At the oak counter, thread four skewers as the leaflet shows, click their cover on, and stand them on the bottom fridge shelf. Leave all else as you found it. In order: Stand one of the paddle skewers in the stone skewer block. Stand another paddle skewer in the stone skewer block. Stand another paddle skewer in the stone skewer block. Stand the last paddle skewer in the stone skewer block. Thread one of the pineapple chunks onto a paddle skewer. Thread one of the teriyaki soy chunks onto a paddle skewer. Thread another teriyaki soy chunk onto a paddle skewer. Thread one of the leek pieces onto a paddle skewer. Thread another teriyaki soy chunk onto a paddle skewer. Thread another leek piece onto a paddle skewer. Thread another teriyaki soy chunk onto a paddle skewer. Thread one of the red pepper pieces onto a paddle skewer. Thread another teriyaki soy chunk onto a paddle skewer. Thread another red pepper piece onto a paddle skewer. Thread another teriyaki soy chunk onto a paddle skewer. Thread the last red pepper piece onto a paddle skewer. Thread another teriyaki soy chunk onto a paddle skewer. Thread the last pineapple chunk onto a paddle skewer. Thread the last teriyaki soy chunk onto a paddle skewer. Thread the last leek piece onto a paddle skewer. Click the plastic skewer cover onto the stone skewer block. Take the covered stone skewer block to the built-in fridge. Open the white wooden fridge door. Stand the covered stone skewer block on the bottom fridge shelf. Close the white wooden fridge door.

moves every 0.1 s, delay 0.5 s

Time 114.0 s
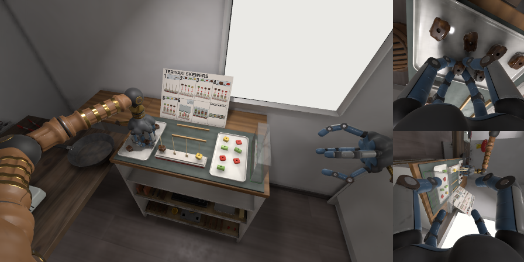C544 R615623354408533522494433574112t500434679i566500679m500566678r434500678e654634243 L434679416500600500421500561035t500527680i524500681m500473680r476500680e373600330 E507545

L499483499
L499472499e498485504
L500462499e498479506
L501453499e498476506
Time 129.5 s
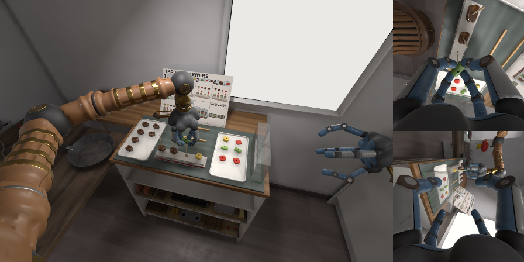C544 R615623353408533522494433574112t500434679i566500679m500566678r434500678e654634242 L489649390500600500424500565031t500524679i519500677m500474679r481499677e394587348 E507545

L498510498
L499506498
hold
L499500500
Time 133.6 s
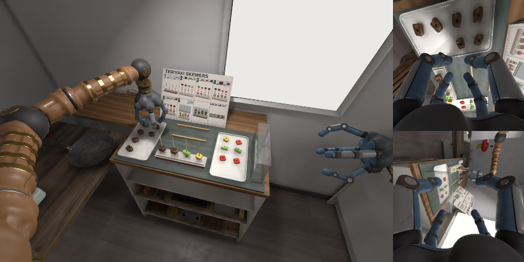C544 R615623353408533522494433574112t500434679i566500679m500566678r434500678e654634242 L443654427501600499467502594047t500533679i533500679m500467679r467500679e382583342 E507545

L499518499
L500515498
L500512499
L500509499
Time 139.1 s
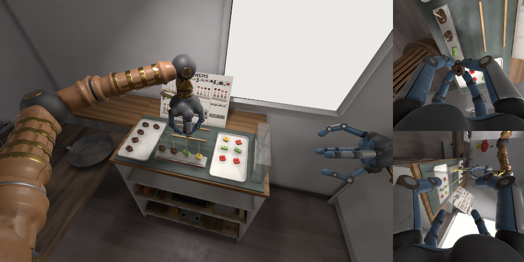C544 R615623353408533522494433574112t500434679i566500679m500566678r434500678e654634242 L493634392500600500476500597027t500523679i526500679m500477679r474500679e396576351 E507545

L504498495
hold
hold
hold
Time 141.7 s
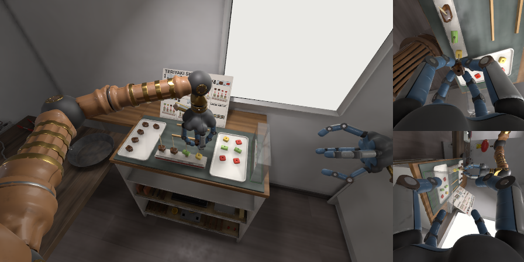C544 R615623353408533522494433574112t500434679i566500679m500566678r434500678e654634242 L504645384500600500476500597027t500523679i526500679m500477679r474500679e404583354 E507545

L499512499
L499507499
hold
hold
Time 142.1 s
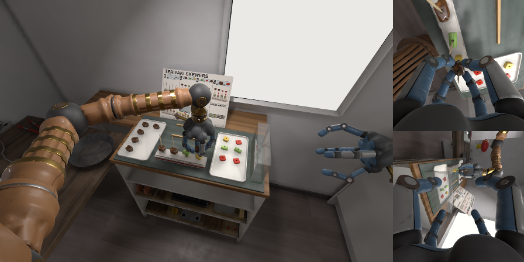C544 R615623353408533522494433574112t500434679i566500679m500566678r434500678e654634242 L504658384500600499476501597027t500523679i526500679m500477679r474500679e405589353 E507545

Lt500494497i490500496m498510495r510499496
Lt500498499i497500499m499503499r503500499
Lt500501500i501500500m500499500r499500500
Lt500501500i501500500m500499500r499500500
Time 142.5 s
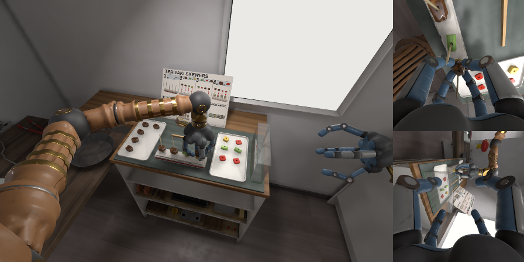C544 R615623353408533522494433574112t500434679i566500679m500566678r434500678e654634242 L504664385500600500476500597027t500523679i526500679m500477679r474500679e405593352 E507545

Lt500502500i502500500m500498500r498500500
Lt500502500i502500500r498500500
Lt500506499i505500499m500494499r495500499
Lt500506500i505500499m500494499r495500499
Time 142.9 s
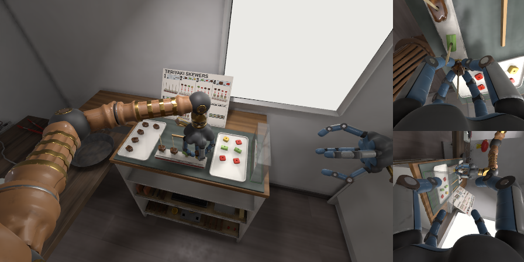C544 R615623353408533522494433574112t500434679i566500679m500566678r434500678e654634242 L504664385500600500476500597028t500523679i526500680m500476680r473500680e405593352 E507545

Lt500505500i503500499r497500499
Lr499500500
L499497499r501500500
L499490499
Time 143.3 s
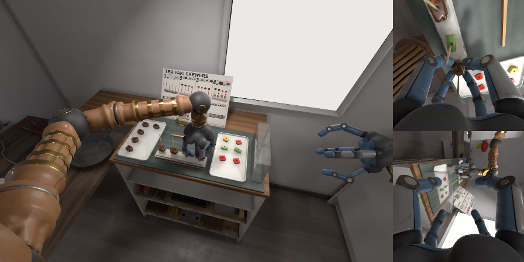C544 R615623353408533522494433574112t500434679i566500679m500566678r434500678e654634242 L504664385500600500476500597033t500526679i528500680m500474680r471500680e405593352 E507545

L499481499e500488503
L499470499e502481505
L499460499
L499452499500498500500
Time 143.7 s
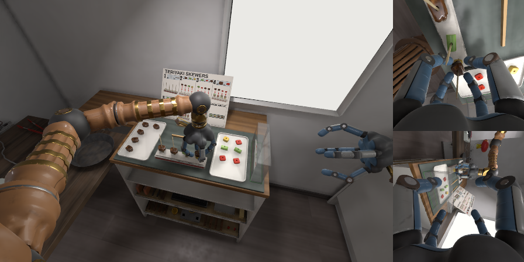C544 R615623353408533522494433574112t500434679i566500679m500566678r434500678e654634242 L504664385500600500476500597044t500532679i532500679m500468679r467500679e405593352 E507545

L501453500500495500500
L508471505500489500500e513484507
L517494511499484500500e521494508
L524514516499482500500
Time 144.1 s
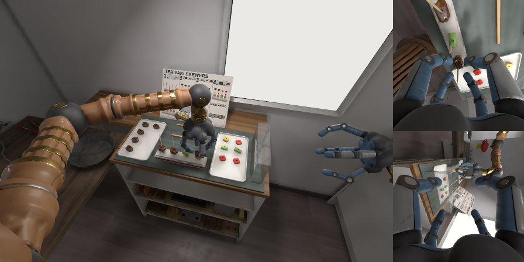C544 R615623353408533522494433574112t500434679i566500679m500566678r434500678e654634242 L504654385500600500476500597044t500532679i532500679m500468679r468500679e404588353 E507545

L528525518500482500500
L529528518501482500500
L527527517501483500500
L525525516501485500500
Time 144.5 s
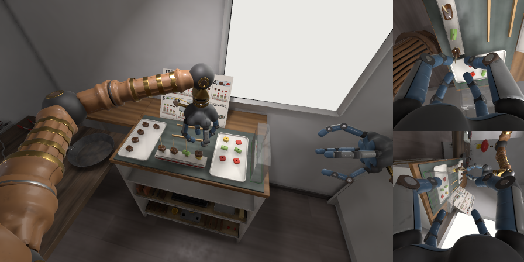C544 R615623353408533522494433574112t500434679i566500679m500566678r434500678e654634243 L507639387500600500465500594044t500532679i532500679m500468679r468500679e406579355 E507545

L523523515501486499500
L521522513501487499500e528508502
L519520513502488500500
L518518512502489500500
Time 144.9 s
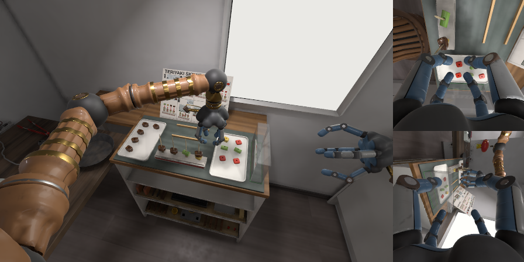C544 R615623353408533522494433574112t500434679i566500679m500566678r434500678e653634242 L519649394500600499441501581044t500532679i532500679m500468679r468500679e419583358 E507545

L516516510501490499500
L514514509501491499500
L511512507501493499500
L506512504501495499500
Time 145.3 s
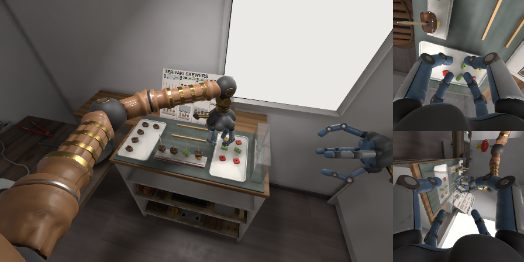C544 R614623353408533522494433574112t500434679i566500679m500566678r434500678e653634242 L529660401499600499425500567044t500532679i532500679m500468679r468500679e432588360 E507545

L501513501
L499511499
L499508499501500500500
L499505499
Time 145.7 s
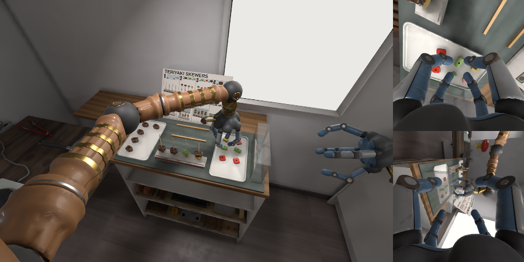C544 R614623353408533522494433574112t500434679i566500679m500566678r434500678e653634242 L536667406500600499416500555044t500532679i532500679m500468679r468500679e442591360 E507545

hold
L499500499
hold
hold
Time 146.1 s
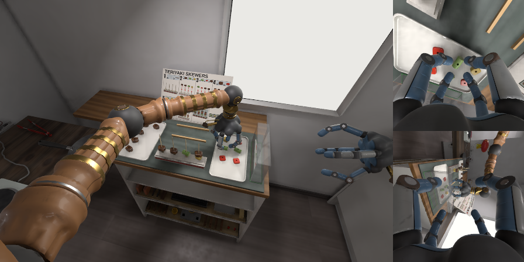C544 R614623353408533522494433574112t500434679i566500679m500566678r434500678e653634242 L537672407500600499415500552044t500532679i532500679m500468679r468500679e445594359 E507545

hold
L499506498t500498499i498500499m500502499r502500499
L499513498t500495498i494500497m500507497r506500497
L499514498t500499500i499500500m500502500r501500500
L498511498t500498499i496500499m500504498r504500499e504503499
L499508499t500496498i493500497m500507497r507500497
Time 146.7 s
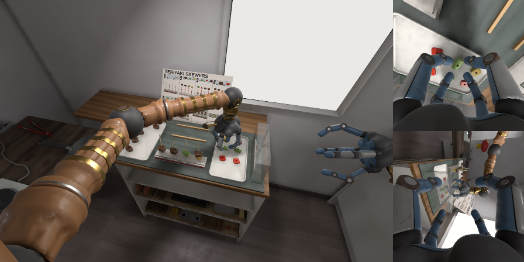C544 R614623353408533522494433574112t500434679i566500679m500566678r434500678e653634242 L538673407500600500415500552044t500532679i532500679m500468679r468500679e445595359 E507545

L499504499t500501501i501500501m500498501r499500501
L499502499
Lt500503502m500494503
Lm500497501
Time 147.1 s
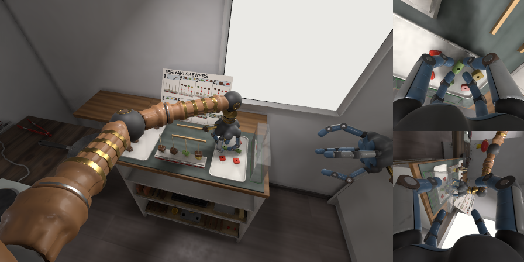C544 R614623353408533522494433574112t500434679i566500679m500566678r434500678e653634242 L538678407500600500415500552038t500529678i529500677m500472678r471500677e445598358 E507545

L499500499t500503501r498500501
Lm500498502
Lt500496501i496500501m500504501r504500501
Lt500489501i490500501m500510501r510500501
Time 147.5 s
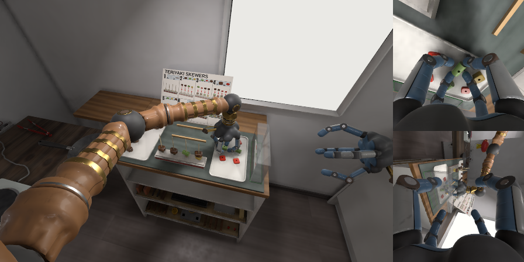C544 R614623353408533522494433574112t500434679i566500679m500566678r434500678e653634242 L537681407500600500415500552038t500528678i529500678m500471678r471500678e445598358 E507545

Lt500488500i488500500m500512500r512500500
Lt500495499i487500499m500504499r513500499
Lt500495497i498500498m500506497r503500498
Lt500492495i497500496m500511494r504500496
Lt500489494i493500494m500516492r508500494
Lm499516492
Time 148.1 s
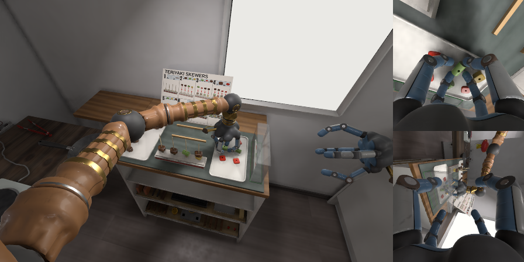C544 R614623353408533522494433574112t500434679i566500679m500566678r434500678e653634242 L538680407500600500415500552034t500526680i527500679m500473680r473500679e445598358 E507545

Lr507500496
Li494500497
L498497499
L498489499
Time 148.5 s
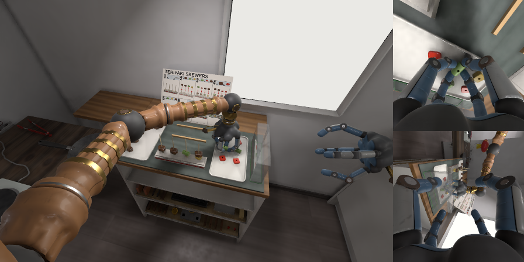C544 R614623353408533522494433574112t500434679i566500679m500566678r434500678e653634243 L538680407500600500415500552032t500525680i520500678m501473680r481500679e445598358 E507545

L499477499
L499465499500501500500
L494458498500502500500e494479505
L484455497500502500500e484477505
L470461496499502500500e473482503
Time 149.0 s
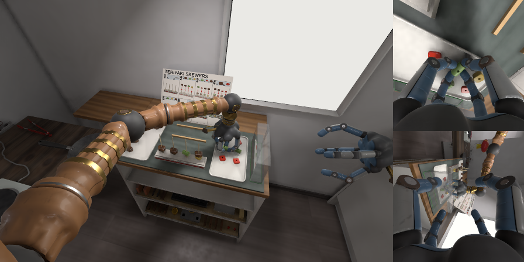C544 R614623353408533522494433574112t500434679i566500679m500566678r434500678e653634242 L537680407500600500415500552031t500524680i519500677m501474680r481500678e445598358 E507545

L457471494499503500500
L449479493499503500500
L447482493499503500500
L447483493e456492492
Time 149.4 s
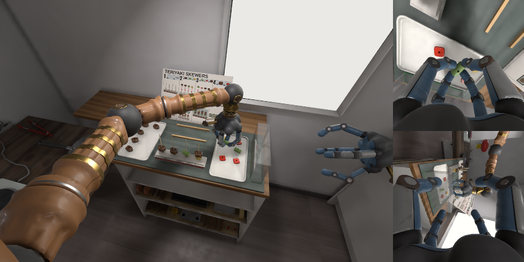C544 R614623353408533522494433574112t500434679i566500679m500566678r434500678e653634242 L537666407500600501415500553031t500524680i519500677m501474680r481500678e442592360 E507545

L447483493499502501500t500489495i495500498m499516492r505500497
L447483493499503501500
L447482493499503500500
L447483493499502500500e460493484
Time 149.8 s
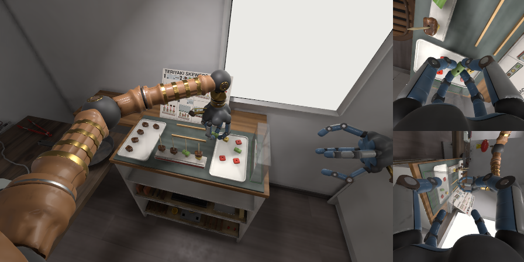C544 R614623353408533522494433574112t500434679i566500679m500566678r434500678e653634242 L520653404500600501418500557031t500524680i519500677m501474680r481500677e425586359 E507545

L448483493499502501500e462491483
L452484494499502501500e466492483
L457486495499502500500e471494484
L462488495499502500500
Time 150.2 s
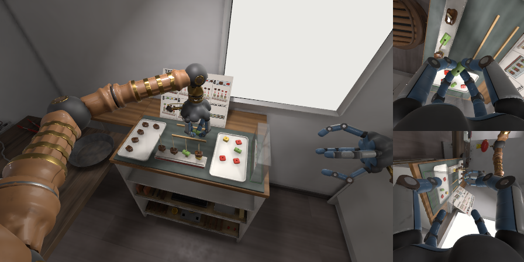C544 R615623353408533522494433574112t500434679i566500679m500566678r434500678e653634242 L498645401500600501420500560031t500524680i519500677m501474680r481500677e405584354 E507545

L467490496
L474491496500501501500
L480493497
L486495497t500488494i496500498m499517492r505500498
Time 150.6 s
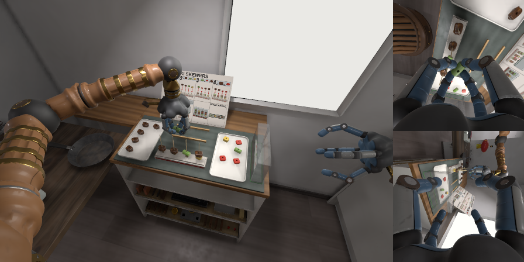C544 R615623353408533522494433574112t500434679i566500679m500566678r434500678e654634242 L477638398500600501422500562031t500524680i519500677m501474680r481500677e387581346 E507545

L490497498499501500500
L494498498
hold
hold
